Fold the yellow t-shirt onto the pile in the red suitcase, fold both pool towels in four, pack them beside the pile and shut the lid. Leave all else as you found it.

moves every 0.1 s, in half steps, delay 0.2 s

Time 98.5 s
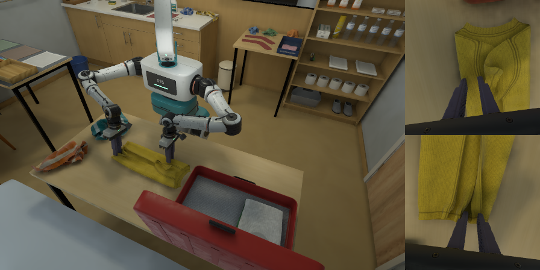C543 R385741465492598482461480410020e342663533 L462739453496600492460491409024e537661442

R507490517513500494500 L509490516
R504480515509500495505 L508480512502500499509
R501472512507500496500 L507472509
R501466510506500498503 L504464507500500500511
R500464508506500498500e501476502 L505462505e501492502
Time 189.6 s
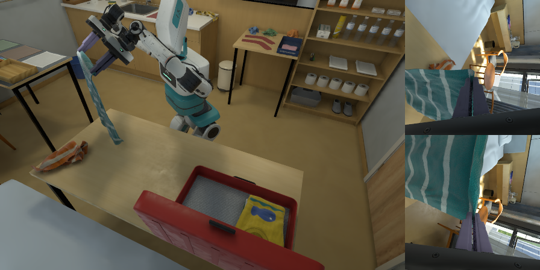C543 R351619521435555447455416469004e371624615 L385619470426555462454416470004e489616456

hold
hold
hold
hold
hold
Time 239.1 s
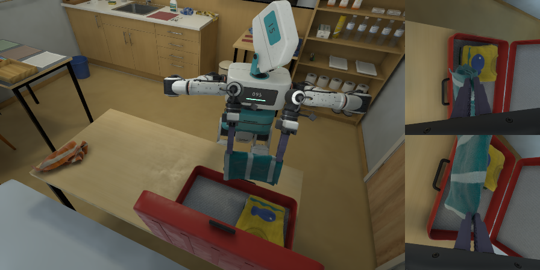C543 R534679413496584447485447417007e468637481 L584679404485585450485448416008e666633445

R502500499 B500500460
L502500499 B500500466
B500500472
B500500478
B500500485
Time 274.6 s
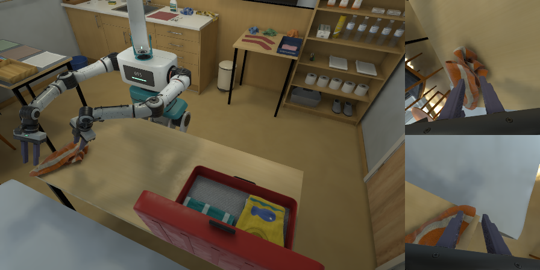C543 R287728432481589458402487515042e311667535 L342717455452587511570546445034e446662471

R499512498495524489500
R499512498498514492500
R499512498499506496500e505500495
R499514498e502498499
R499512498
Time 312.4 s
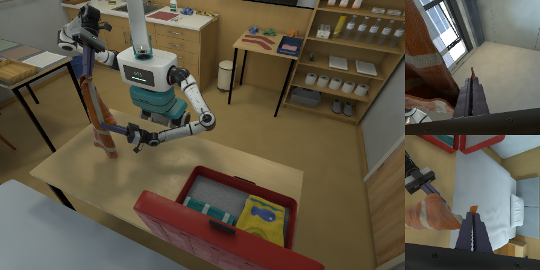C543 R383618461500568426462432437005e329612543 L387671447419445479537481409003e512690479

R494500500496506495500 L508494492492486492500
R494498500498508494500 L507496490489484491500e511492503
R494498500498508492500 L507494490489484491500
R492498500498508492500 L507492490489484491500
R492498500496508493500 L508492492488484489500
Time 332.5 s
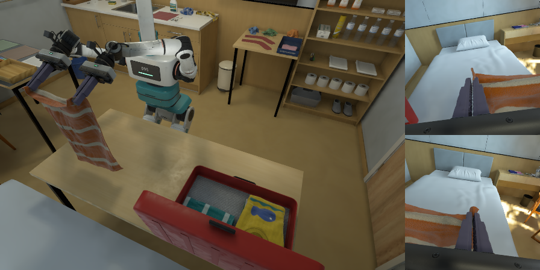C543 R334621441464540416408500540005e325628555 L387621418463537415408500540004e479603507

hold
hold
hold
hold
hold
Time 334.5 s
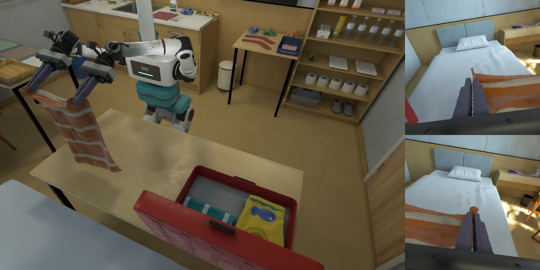C543 R334621441464540416408500540005e325628555 L387621418463537415408500540004e479603507

hold
hold
hold
hold
hold
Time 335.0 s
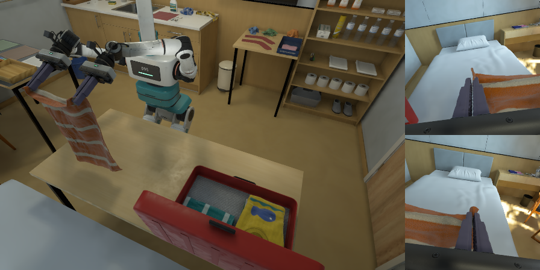C543 R334621441464540416408500540005e325628555 L387621418463537415408500540004e479603507

hold
hold
hold
hold
hold
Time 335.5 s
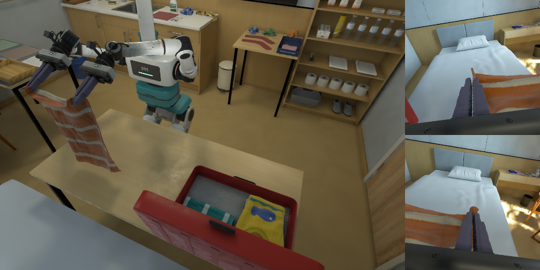C543 R334621441464540416408500540005e325628555 L387621418463537415408500540004e479603507

hold
hold
hold
hold
hold
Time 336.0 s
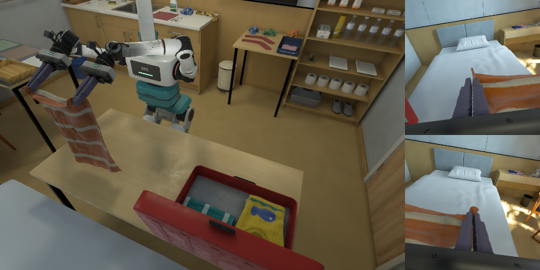C543 R334621441464540416408500540005e325628555 L387621418463537415408500540004e479603507

R500504500 L500510500
R501508502 L501520502502500499500
R502510501502502499500 L502524501504500499500
R502510501504502499500 L502522501503500497500
R502510501504500499500 L501524502503500497500
R503512503 L501526504504500499500
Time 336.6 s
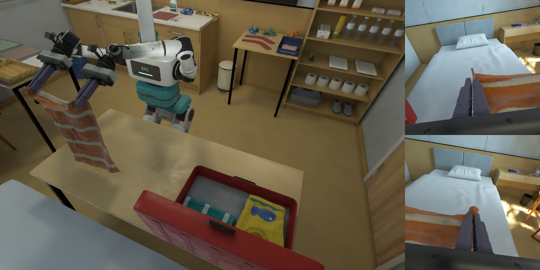C543 R335623441463541416408500540005e325629555 L387624418463538416408500540004e480604506

R503512503501500498500 L501528504504498499500
R505512505503500497500 L502528506503498497500
R506514507 L502530506505500496500e506514486
R507514509504502499500 L504528507506500498500e510516483
R507516509504502499500 L504528507506500498500e506508492
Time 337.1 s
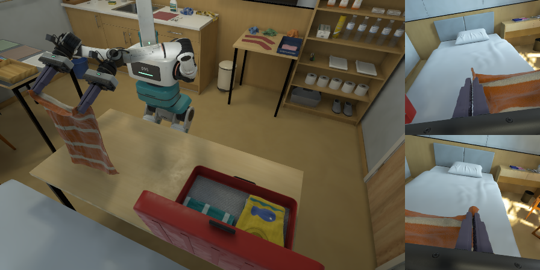C543 R336626441464544417408500540004e324630554 L387632419464542417408500540004e480605505

R507516510506500498500 L505528511505500496500
R506518515507500496500 L506526515509500495500
R507518519511500495500 L507524517513500494500
R511518526513500494500 L510522522513500494500
R513518532515500494500 L514520529513500494500
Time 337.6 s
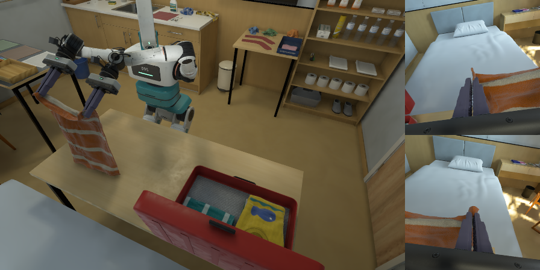C543 R338631445465549420408500540004e323630555 L388640422465549420408500540004e482607503

R515520539515500494500 L517518539515500494500
R519520545515502494500 L519520545516498491500
R520522548517502493500e495490512 L521522546516498491500e511490509
R521526552519500493500 L522524550517500493500e515490510
R525532557518500491500 L525528553519500493500e517494508
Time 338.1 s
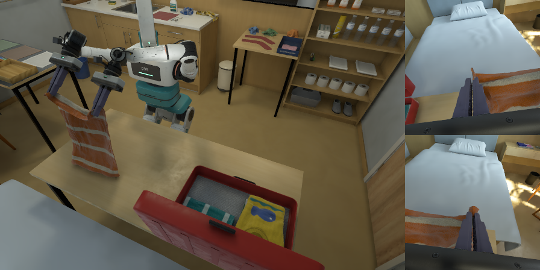C543 R342636455468561428408500540005e322630556 L393646432469562428408500540004e485607503

R525536559518500491500 L525534557520500490500e516498506
R526540563521502492500 L526540563520500490500e518498505
R530544568523502492500 L529544567520500490500e520498505
R531546572522500490500 L532546570520500490500e522498504
R531548574520500490500e486498518 L533548572520500490500e522500504
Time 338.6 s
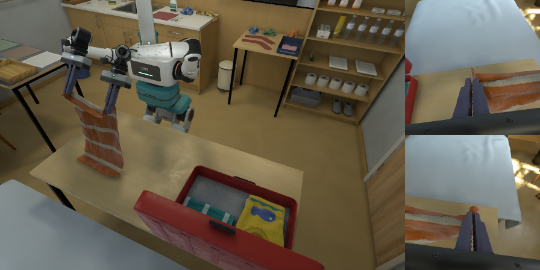C543 R349646471473575439408500540005e320629559 L400655448474575440408500540004e490605506

R531548574521500492500e488486524 L531548572520498490500e519500503
R531546574521500492500e490478530 L533546572521498492500e517502501
R531544574520500490500e490486524 L531546572520500490500e517502501
R531544572520500490500e491490521 L530544570520500490500e513504501
R530544570520500490500e495488520 L530542568518500491500e513504501
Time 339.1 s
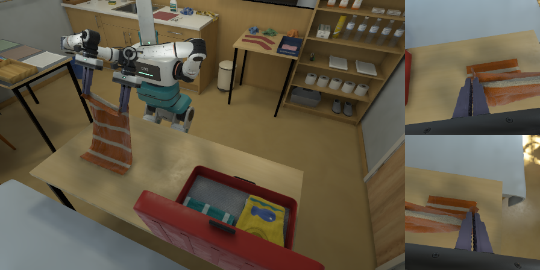C543 R357657490479585453408500540005e316627565 L407666466479586453408500540004e496605507

R532542570520500490500e494494514 L532542568518500491500e512504499
R530540568519500493500 L529540565519500493500e510504497
R526536563519500493500 L527538559519500493500e508504498
R525532557517500493500 L524534556516500491500
R523528552515500494500 L523530552514500492500
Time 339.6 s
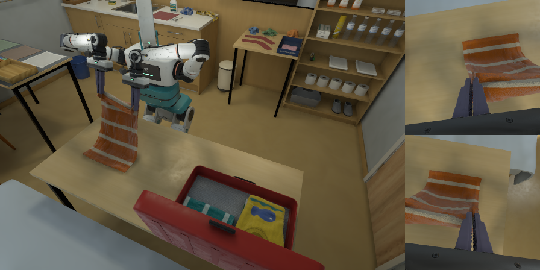C543 R366670511487594470408500540005e314626569 L416679486487595470408500540004e500606507

R519526546513500494500 L521526546513500494500
R518522543511500495500 L520522540509500495500
R517518537509500495500 L517520537509500495500e503498503
R514516535509500495500 L514518534509500495500
R513516532507500496500 L513514530507500496500
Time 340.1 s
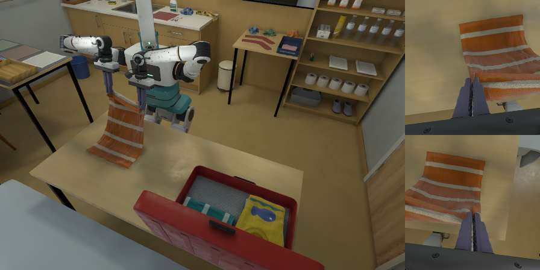C543 R372677524492598481408500540005e313628570 L422686499492598481408500540004e502608506

R512514528508500498500 L512514528505500496500
R511512526508500498500 L513512523505500496500
R508510523506500498500 L510512522508500498500
R508510521505500496500 L510510520506500498500
R508508521505500496500 L509508518505500496500
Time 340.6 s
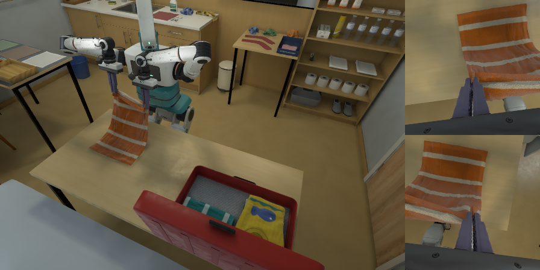C543 R376681532494599488408500540005e312629570 L426690507495599487408500540004e502608506

R507508519 L507508519e497496503
R507508517504500499500 L507508517503500497500e497496503
R505504511504500499500 L505504509e501498502
L502502501
hold
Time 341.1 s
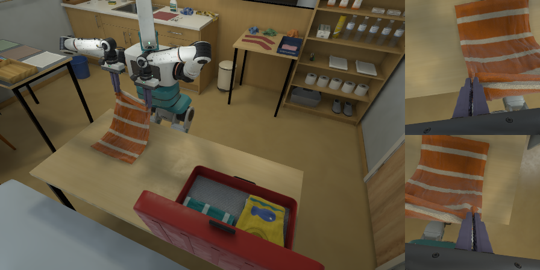C543 R378684537496600491408500540005e312630570 L427692512496600491408500540004e502608506

hold
hold
R500504500 L502504499
R500508500 L502508499
R499510498498500501500 L500508500
R498510499 L500508500498500501500
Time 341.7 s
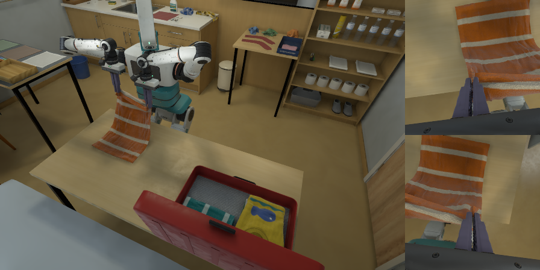C543 R378684537497600492408500540005e312630570 L428693512497600492408500540004e502608506

R498512501 L502510499
R500514500 L502510499
R499514498498500501500 L501512498498500501500
R499516496 L501514498
R499518498498500501500 L501514498498500501500
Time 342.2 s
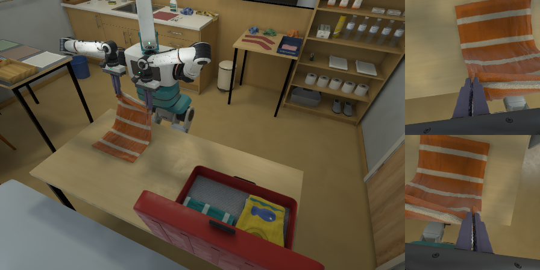C543 R378687537496600491408500540005e311632569 L428695512496600491408500540004e502609505

R499520496499500502500e499500498 L501516498
R499520496 L501518498498500501500
R498522494498500501500 L501518498496500501500
R496526493496500501500 L499520498e492496502
R495528491494500502500 L498524494496500501500
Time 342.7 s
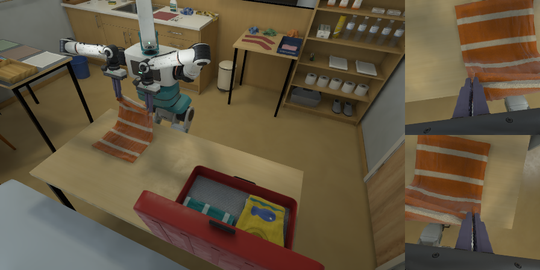C543 R378693535495599489408500540005e311633568 L428700511495599489408500540004e501609504

R493532481492500502500 L496526485492500502500
R487534470491500505500 L492528473492498502500
R482536457489500505500 L485530461491500505500
R476538446487500506500 L481532449491500505500e482508486
R472540439487500506500 L477532442490500503500e477510486
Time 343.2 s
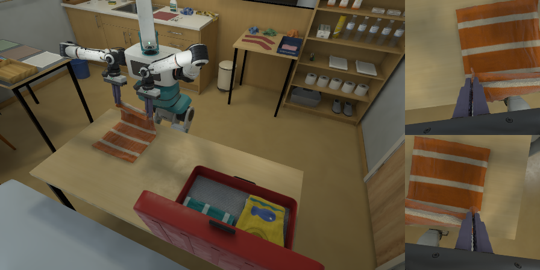C543 R375702530492598483408500540005e310637567 L427707507493598483408500539004e498610503

R471542435487500504500 L476534438488500503500e477514484
R474542439487500506500 L477536440489500505500e476516482
R475542443487500506500 L478534444489500505500e482528474
R476544446487500506500 L478536446489500505500e487540468
R476546446487500504500 L480538445489500505500e486540471
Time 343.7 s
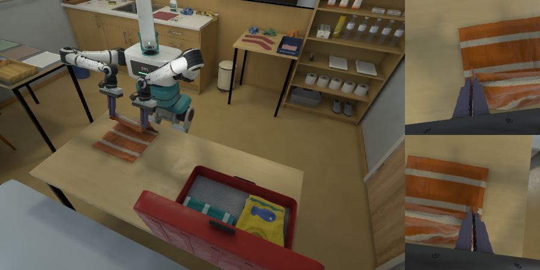C543 R369713514487595472408500540005e309644565 L420717491489596475408500540004e492613498

R479546448487500504500 L481536447487500506500e489546470
R480542450487500506500 L481534449487500504500e490546472
R481538454489500505500 L482532451490498503500
R479534456491502505500 L481530455493500504500e491538482
R480530458492502502500 L482526459493500504500e496544480
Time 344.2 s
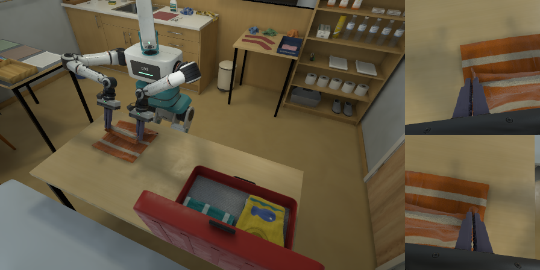C543 R363726500483591461408500540005e309651562 L415727477485593465408500540004e489625490

R482526457492500502500 L484524459492500502500e496534485
R483522463 L485520463494500502500
R485520469496500501500 L487518468496500501500
R489518476496500501500 L489516476496500501500
R491516484497500503500 L494516485496500501500
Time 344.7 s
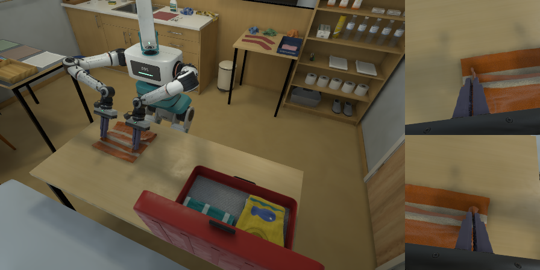C543 R358733489481588456408500540005e310657560 L410734466483590460408500540004e486634486

R496512493e505498495 L498514494
R499510498498500501500e501500498 L499510498e509518493
R501510502 L502510499e512522492
R501510502 L502510499e507520494
R499510502 L501508502
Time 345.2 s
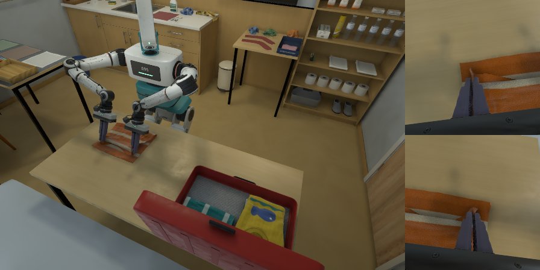C543 R357737486480587454408500540005e311658559 L409737464482589459408500540004e485639484

R499508502 L501506502
R501506504 L501506502
R502506506 L503508503
R502506506 L504506505
R502506506 L504506505
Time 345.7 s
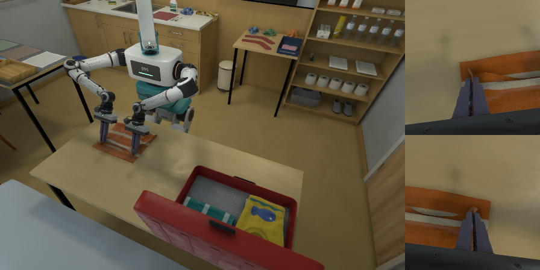C543 R357739487480587454408500540005e311660559 L409739464482589459408500540004e486642483

L503504503500500500500
hold
hold
hold
R500496500 L499496498498500501500
R499490498498502501500 L499492498496500501500
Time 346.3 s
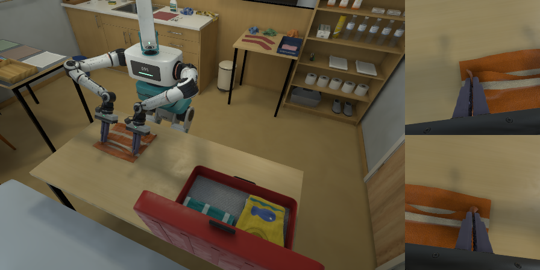C543 R357740487480587454408500540005e311661559 L409740465482589459408500540004e486642483

R498486499496502501500 L499488498496500501500
R497484497494500502500 L499484496494498502500
R499484496494500502500 L498482494492500502500
R499484496494500502500 L498484494492500502500
R498484494493500504500 L498486494492500502500
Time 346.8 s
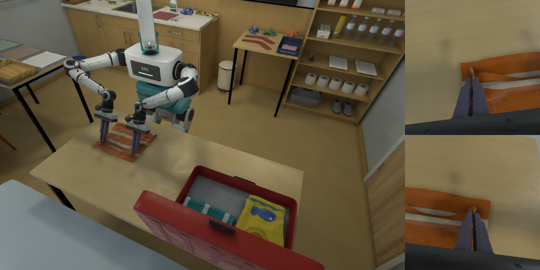C543 R357737487479585452408500540005e311660559 L409737464481587455408500540004e486641483

R495486491493500504500 L496486493492500502500
R495492489492502502500 L496490487493500504500
R491496484492502502500 L493494483493500504500
R490498478493500504500 L492498477492500502500
R489496474493500504500e505496495 L490498474492500502500
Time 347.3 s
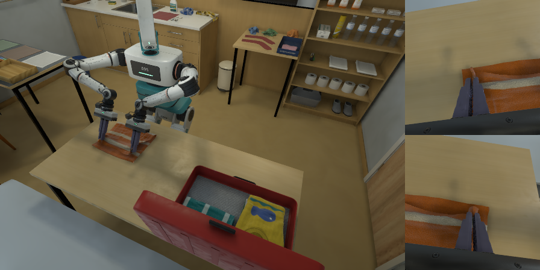C543 R356734485477581447409500540005e310659559 L408734462478584450408500540004e487640484

R492498479494500502500 L492498477492500502500
R494500485496500501500 L496500485
R497508497502500499500 L498508494502500499500
R501516504508500498500 L501516502508500498500
R504518507509500495500 L504518505509500495500
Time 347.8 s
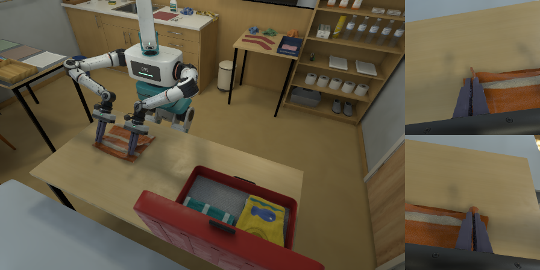C543 R354733479475578442409500540005e311659559 L406733457476580445408501540004e486642483

R502518508509500495500 L505518509509500495500
R500516508509500495500 L505516509511500495500
R503514510511500495500 L504514507511500495500
R502510508511500495500 L504510507509500495500
R504508507510500497500 L504508507509500495500
